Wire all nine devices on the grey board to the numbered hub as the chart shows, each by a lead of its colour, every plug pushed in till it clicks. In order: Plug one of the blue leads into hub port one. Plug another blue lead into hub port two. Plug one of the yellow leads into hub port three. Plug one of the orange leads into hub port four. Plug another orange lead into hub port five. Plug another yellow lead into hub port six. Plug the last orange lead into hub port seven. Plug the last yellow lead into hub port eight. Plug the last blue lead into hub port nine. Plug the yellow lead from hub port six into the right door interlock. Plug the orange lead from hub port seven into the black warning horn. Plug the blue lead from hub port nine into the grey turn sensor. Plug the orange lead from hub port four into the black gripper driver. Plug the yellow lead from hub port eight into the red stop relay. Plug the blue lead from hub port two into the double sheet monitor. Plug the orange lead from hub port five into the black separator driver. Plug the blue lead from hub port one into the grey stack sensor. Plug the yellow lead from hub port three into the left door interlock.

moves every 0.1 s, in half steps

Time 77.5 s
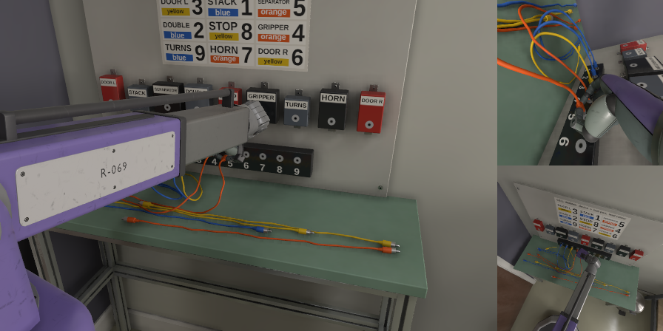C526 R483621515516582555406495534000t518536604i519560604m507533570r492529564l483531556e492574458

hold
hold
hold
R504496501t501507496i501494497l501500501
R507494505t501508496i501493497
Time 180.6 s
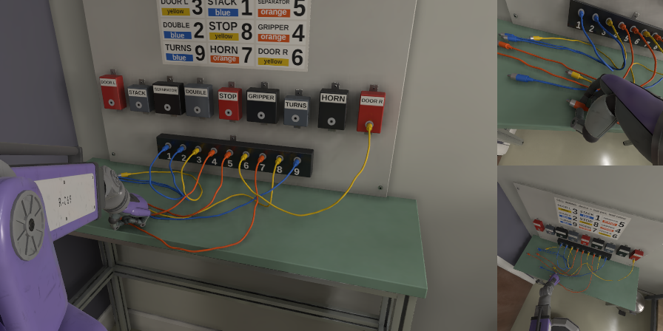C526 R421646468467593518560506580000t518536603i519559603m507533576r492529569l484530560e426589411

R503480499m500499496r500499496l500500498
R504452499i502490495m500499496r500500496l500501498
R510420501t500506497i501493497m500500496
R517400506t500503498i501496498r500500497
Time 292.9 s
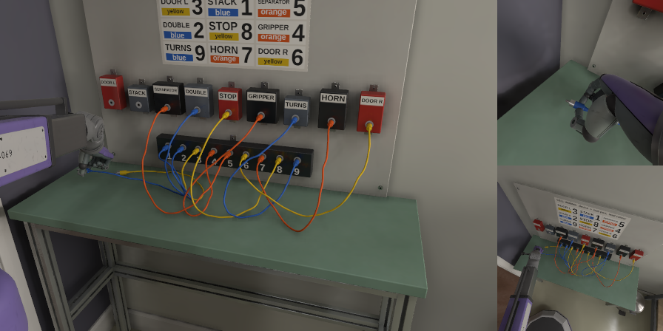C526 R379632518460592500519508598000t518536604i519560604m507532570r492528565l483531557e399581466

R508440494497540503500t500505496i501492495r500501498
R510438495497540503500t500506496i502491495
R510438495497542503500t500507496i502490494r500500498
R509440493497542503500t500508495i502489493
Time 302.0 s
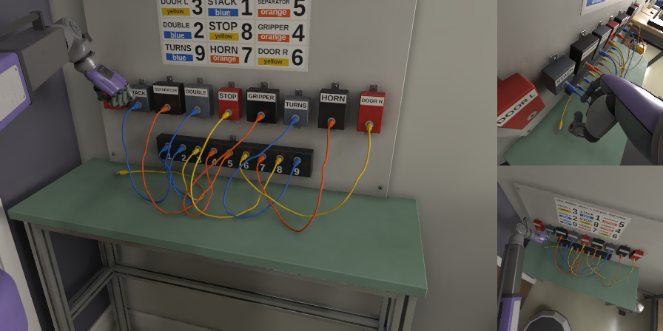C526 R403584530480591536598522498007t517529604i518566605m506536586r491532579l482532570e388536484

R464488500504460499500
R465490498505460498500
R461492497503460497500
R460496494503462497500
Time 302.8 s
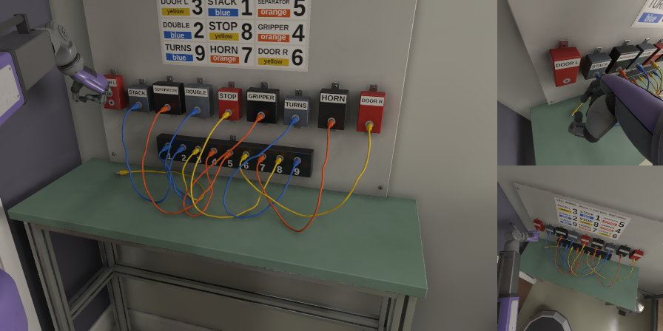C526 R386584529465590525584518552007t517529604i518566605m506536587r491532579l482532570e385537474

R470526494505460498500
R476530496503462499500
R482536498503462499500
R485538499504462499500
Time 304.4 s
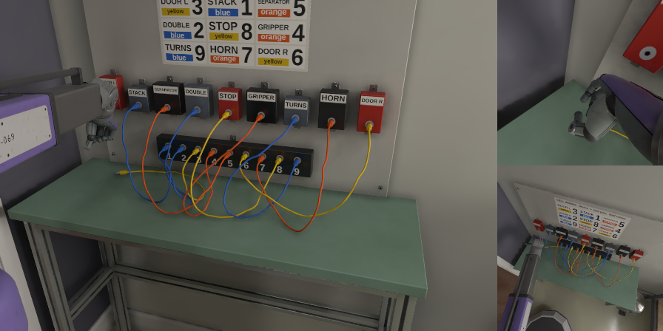C526 R382619531463593490492507599007t517529604i518566605m506536587r491532579l482532570e405569483

R557574514502490501500
R576570514
R578552513
R573536509
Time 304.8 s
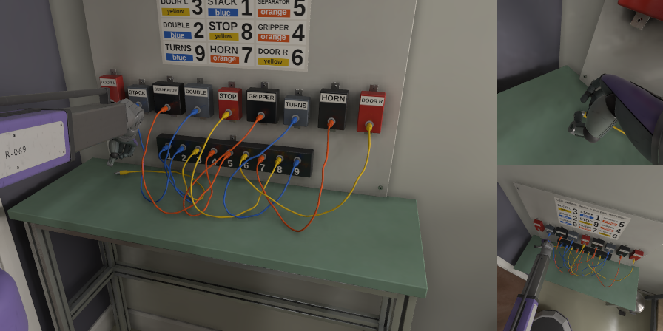C526 R395634534463592489487506599007t517529604i518566605m506536587r491532579l482532570e418582487

R559518508
R543510505
R523502502
hold
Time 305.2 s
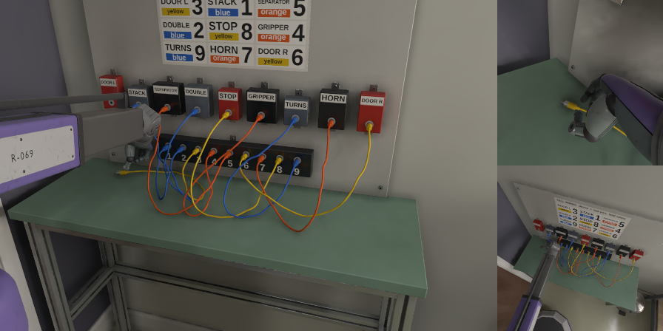C526 R404637535463592489487506599007t517529604i518566605m506536587r491532579l482532570e426584489

hold
hold
hold
R489502496500494500500
R476508496500490500500
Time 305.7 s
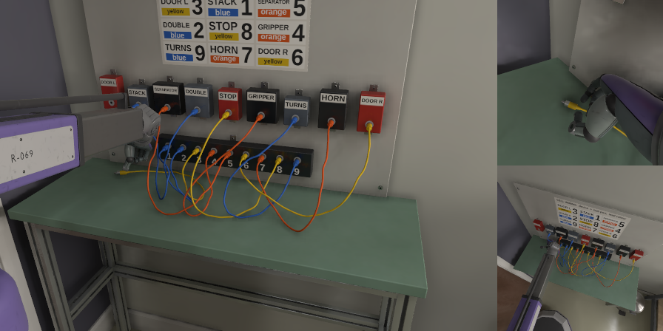C526 R403638535464593489485506599007t517529604i518566605m506536587r491532579l482532570e425585489

R472514501500490500500
R478516509500492500500
R492522512
R503528510
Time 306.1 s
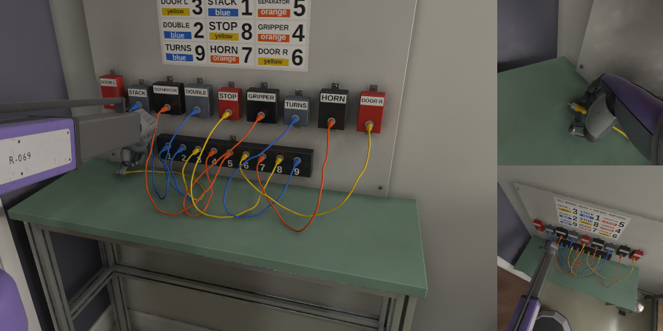C526 R399642537465593487480506598007t517529604i518566605m506536587r491532579l482532570e423588492

R507526505
R504520501
R503510499
hold
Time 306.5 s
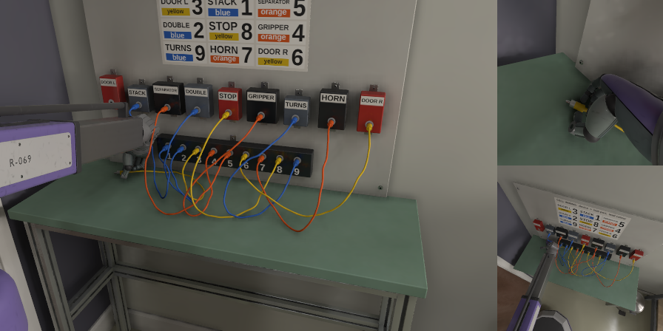C526 R400645538464593487480506598006t517529604i518565604m506536587r491532579l482532570e423592494

hold
Rt500503500i499498501
Rt500505500i500497501
Ri500497501
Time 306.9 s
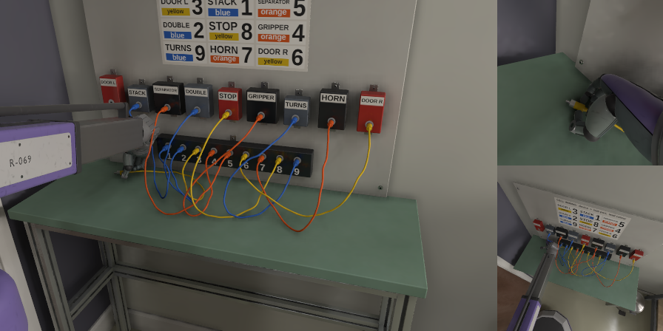C526 R400645538464593487480506598002t517532604i519562603m506536587r491532579l482532570e423592494

Rt500504500i500497501
Ri500496501
Ri500496500
Rt500501498i500498499m500500499r500499498l500500499
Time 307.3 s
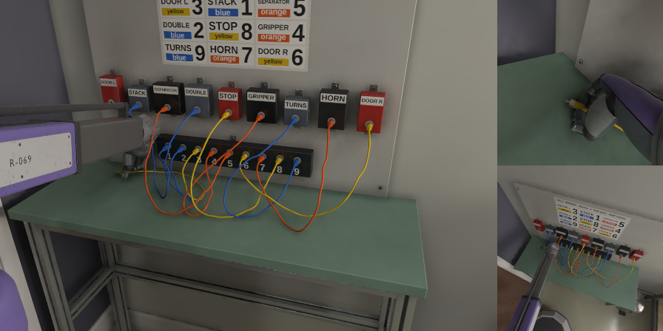C526 R400645538464593487481506598000t518534604i519559604m506536587r491532579l482532570e423592494

Rt501505496i501495497m500498496r500499496l501500497
Rt501509495i502492496l502499496
Rm500498496r500499496l502499496
Rt500510496i501491496m500498496r500499496l501499496
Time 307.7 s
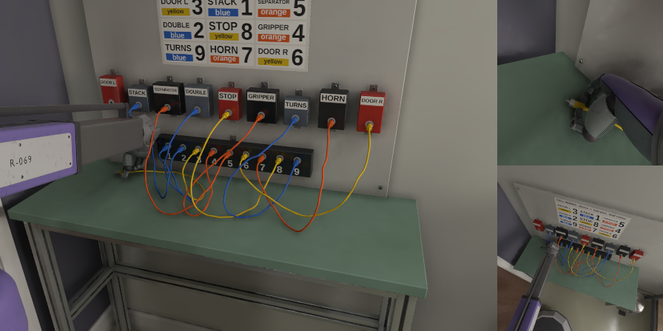C526 R400646538464593487481506598000t518536603i520559603m506534582r492530575l483531566e423592494

Rm500498496r500499496l501499496
Rm500499496r500499496l501499496
Rm500499496r500499496l501500496
Rm500499496r500499496
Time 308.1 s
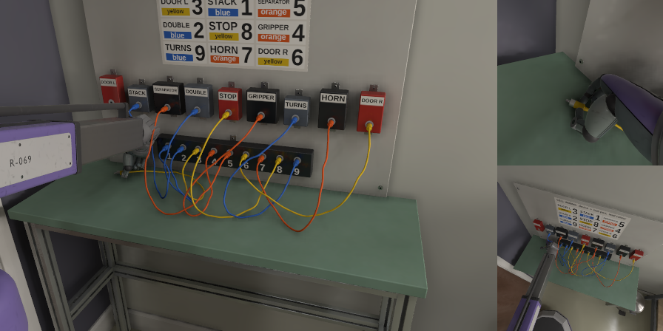C526 R400646538464593487481506598000t518536604i519559603m507533577r492529570l484530560e423592494

R499498497m500499496r500499496l500500498
R488484492m500499496r500499496l500500498
R475466487
R453460488499506502500t501508495m500500497r500500496l500501499
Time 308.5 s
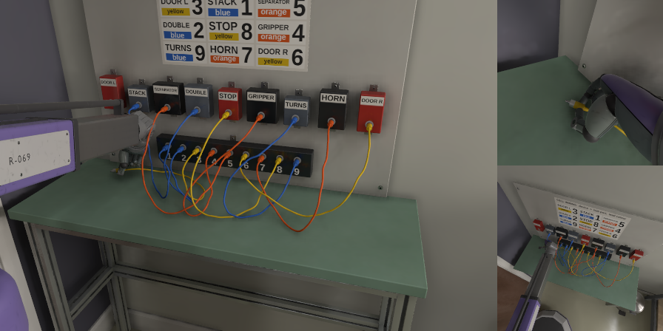C526 R397642536464593487481506598000t517536604i519559604m507531573r492528567l483530558e421590492

R439464493497514503500t501504497i501495497l500501499
R447464500494526504500t501503498i501496498m500501498r500500497
R468460506494534506500t500504497i501494497m500501498
R485454507494538506500t500505497r500501498
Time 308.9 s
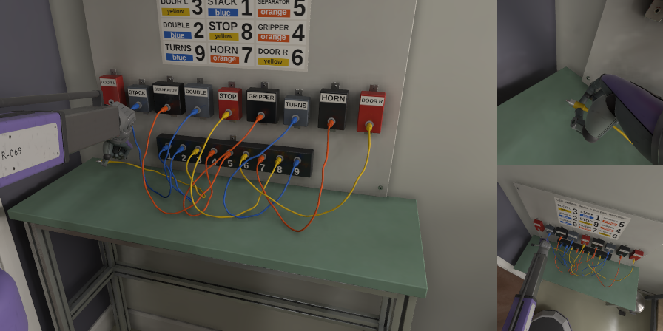C526 R387634537459591491500510599000t518536604i519559604m507532570r492528565l483531556e411583490

R495452507494538506500t500506496i501492496
R501452503494540506500t501508496i502491495
R503452499494540506500t501509495i502490494
R501452492494538506500i502490494
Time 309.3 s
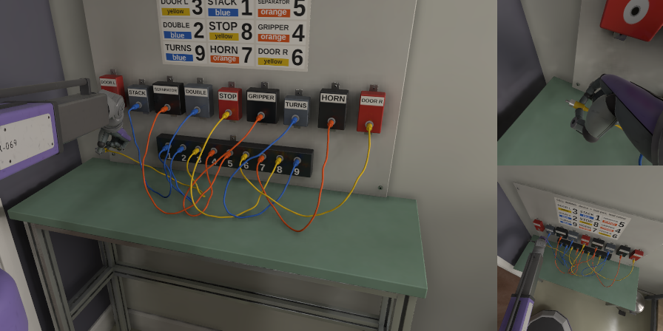C526 R387625538453588499527516595000t518536604i519559604m507533570r492529564l483531556e406575487

R498452487493538508500
R496454482493540508500
R495456479494540506500
R495454477492538506500
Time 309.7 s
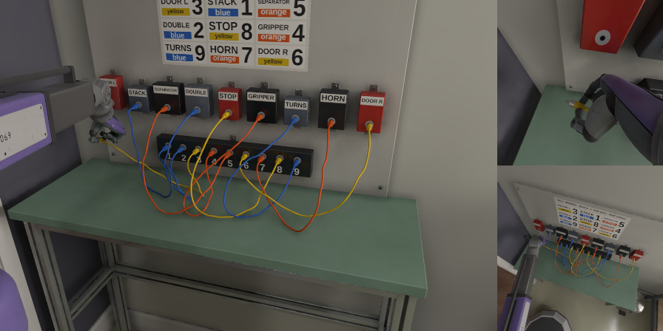C526 R386616535450586508552522583000t518536604i519559603m507533570r492529564l483531556e400566481

R494456475492538506500
R494456475492538506500
R494456475494538506500
R494454475493538508500
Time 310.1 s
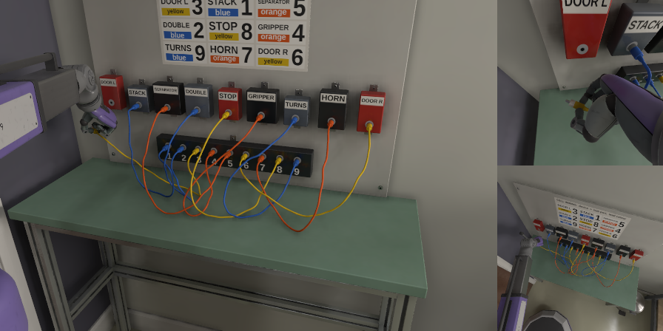C526 R385607531449584518571529564000t518536604i519559603m507533570r492529564l483531556e394557476

R494456475491540507500
R494456475492540506500
R494454476492538506500
R495454477493538508500
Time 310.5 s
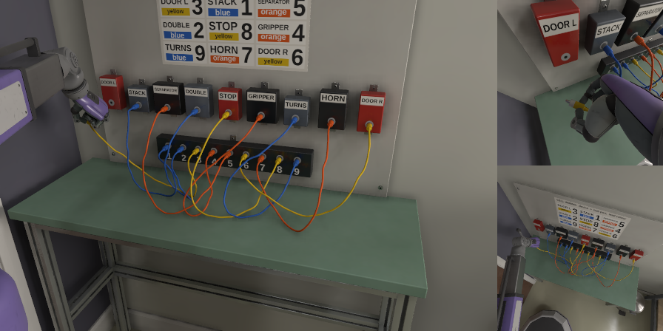C526 R383598526452583527584536540000t518536604i519559603m507533570r492529564l483531556e388549473

R499454478493538508500
R504454484492538506500
R509456493492538506500
R515470512491538507500
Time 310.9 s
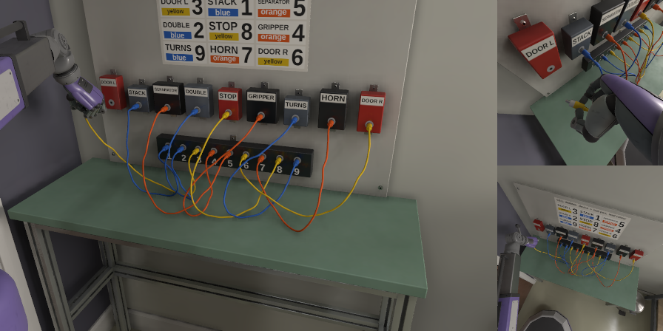C526 R385589524457583536590541514000t518536604i519559603m507533570r492529564l483531556e385540473

R519486530491538507500
R519498543492540506500
R516502544494538506500
R514506539494534506500
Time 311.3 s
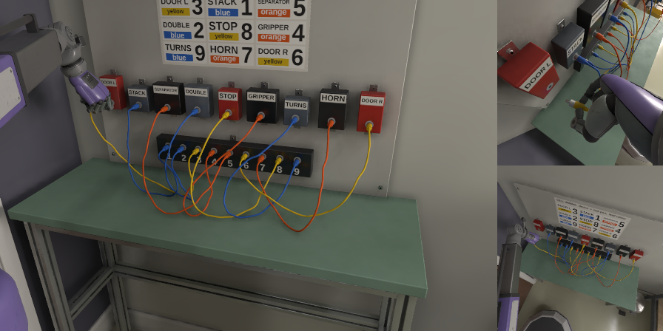C526 R388589533463583542588546487000t518536604i519559603m507533570r492529564l483531556e384537486

R511506534494526504500
R508506532497514501500
R507504528t500506497i501493496
R507502517t500503498i501495498r500500498
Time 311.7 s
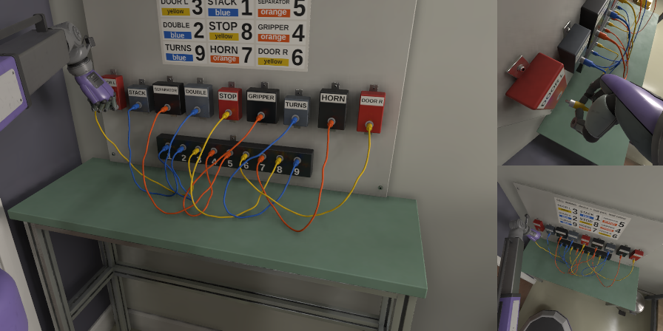C526 R390591540466583544586546478000t517536604i519559604m507533570r492529564l483531556e384538495

hold
R501498498
hold
hold
R504498501500506500500t501505497i502493495r499500499l501500501
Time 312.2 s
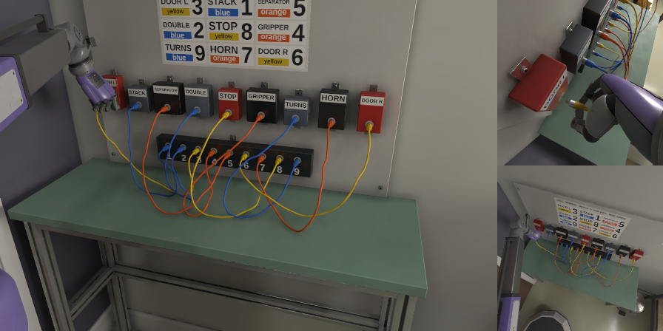C526 R390591540466583544586546478000t517536604i519559604m507533570r492529564l483531556e385538496

R504500506499510502500i502492495
R506500508499508502500t501506497i501492495
R505500510500506500500r500500499
R505498510
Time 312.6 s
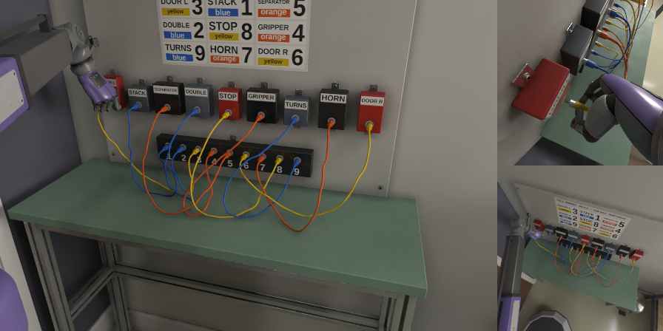C526 R391591542468583545584547473000t518536604i519559603m507533570r492529564l483531556e385539499

R503498510
R503496503
Rt502508495i502491495l500500501
R502498501t502509495i502490494
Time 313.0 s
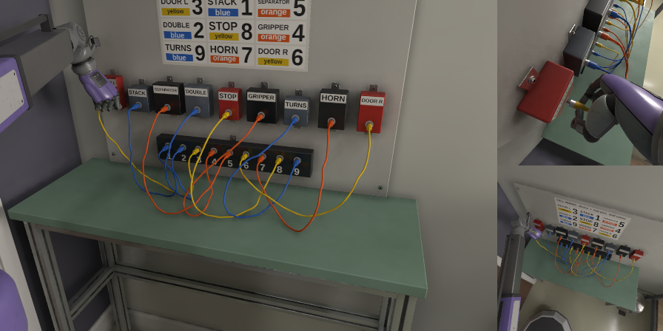C526 R392591544469583546584547472000t517536604i519559603m507533570r492529564l483531556e385539500

Rt502511494i503489493
Rt502512493i503487492
Rt502514492i501486491
Rt503515491
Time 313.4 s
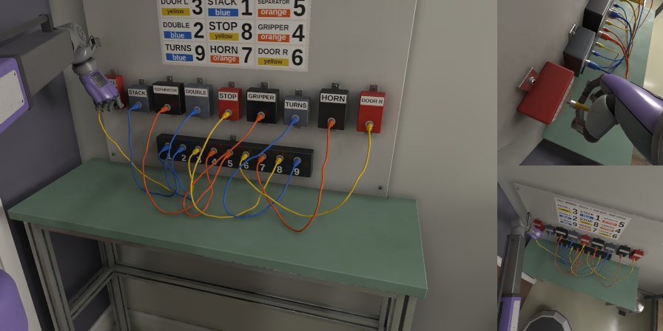C526 R392591544469583546584547472000t516536604i520557602m507533570r492529564l483531557e385539500

Rt504513492i502489493
Rt503508495i501493497l501500500
R502496501i501494497
R502496505t503511493i502492495
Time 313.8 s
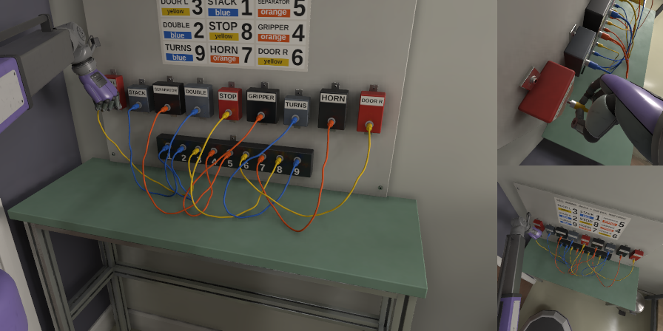C526 R392591544469583546584547472000t517536605i519558603m507533570r492529564l483531556e385539500

R503498510t503513491i502489493
R504500512t504514490i503487491
R505500515t504516489i502485490
R505498517t505518488i501484489
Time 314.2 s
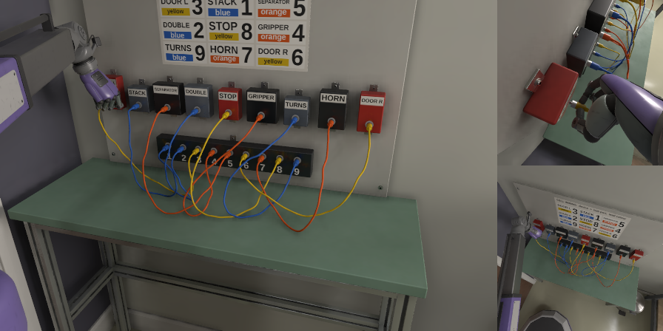C526 R392591545469583546584547472000t516537604i519558602m507533570r492529564l483531556e385539502

R505500515t505519487
R506500513
hold
hold
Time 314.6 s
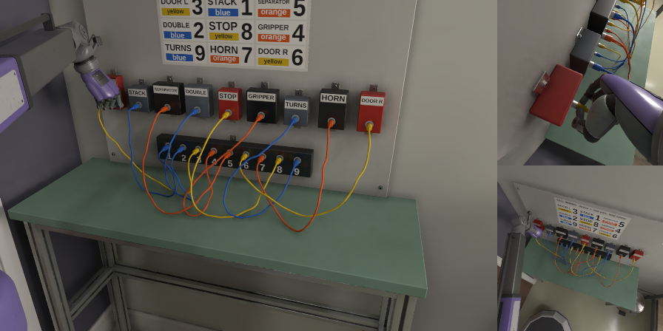C526 R392591546469583546584547472000t516537604i519558603m507533570r492529564l483531556e385539503

hold
R502500501
hold
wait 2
R503498499
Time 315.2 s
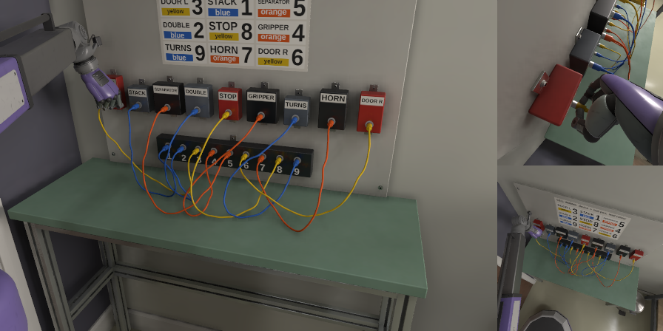C526 R392591546469583546584547473000t517537604i519558603m507533570r492529564l483531556e385539503

hold
hold
hold
R501498498
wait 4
Rt503511494i502491495
Rt500501500i500499500r500500499
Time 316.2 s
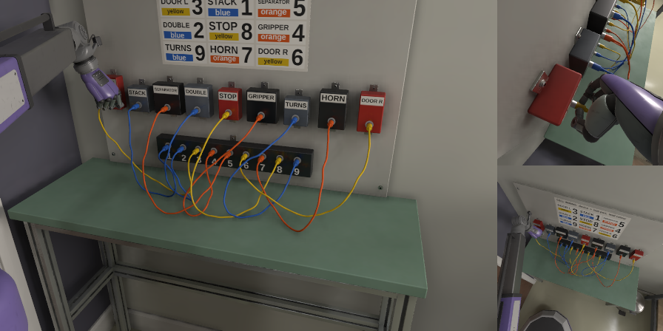C526 R392591546469583546584547472000t518537604i521558603m507533570r492529564l483531556e385538502

Rt500499500i500501500r500500499
Rr499500500
Rt500499500i499501500r499500500
Rt500498500r499500500
Rt500495500i499504501r501500500
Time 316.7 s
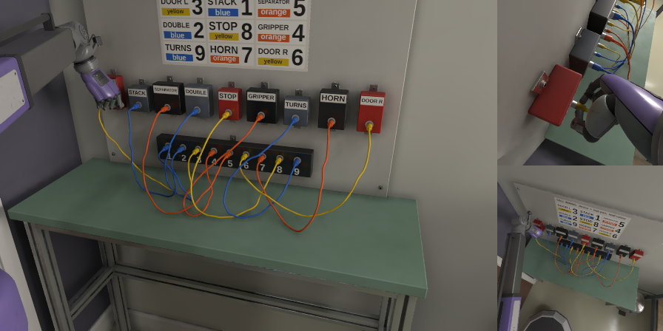C526 R392591546469583546584547472000t517535605i519560603m507533570r492529564l483531556e385538502

Rt500492501i499507502m500500503r500500503l500500506
Rt500495500i498508502m500500508r500501510l500499507
Rt500499499i499504501m500502509l499501507
R501490492i500500501m500502509r499501505l500500504
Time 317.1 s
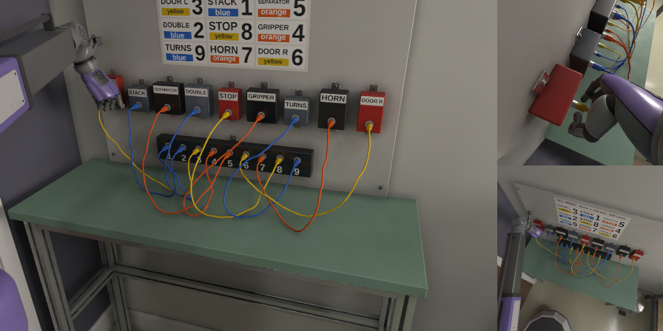C526 R392591546469583546584547472007t517528605i518567605m507533577r492529572l482530563e385538503

R497480480i500498500m500501503r499502505l500502507
R490468458m500501506
R480456431r500501503l500501502
R473452410l500501502
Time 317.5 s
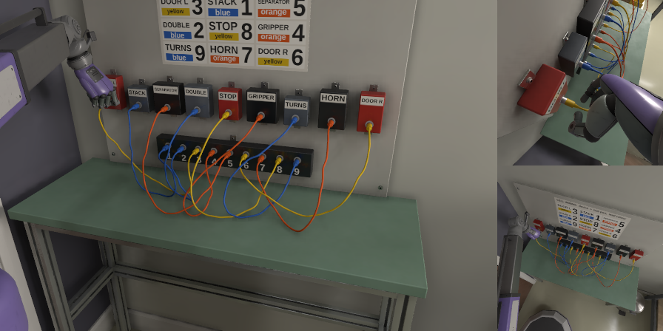C526 R390585539469583546584547472006t517530604i518566605m507534583r491531577l482532568e384534495

R472454401m499501503
R474460406m499501502
R478466420m500501502
R483476441m500501501l500500501
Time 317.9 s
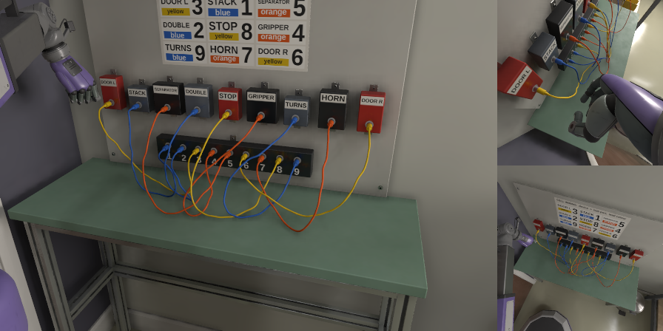C526 R384577520469583546584547473006t517530604i518566605m506535586r491531578l482533569e379527476

R492488469
hold
Rl500500501
hold
